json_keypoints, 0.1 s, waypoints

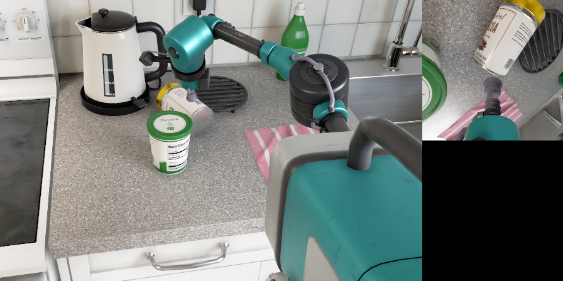R 549 -511 119, 16 -38 -91, 45 -79 41, 40. Camera 40 244 685, 41 -69 -60, -84 -54 5
{"arm": {"points": [529.2, -465.5, 228.9, 535.1, -487.0, 107.2, 562.3, -534.5, 131.7]}}

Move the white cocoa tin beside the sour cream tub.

{"arm": {"points": [540.1, -472.2, 221.1, 540.1, -495.4, 99.6, 568.5, -542.6, 123.4]}}
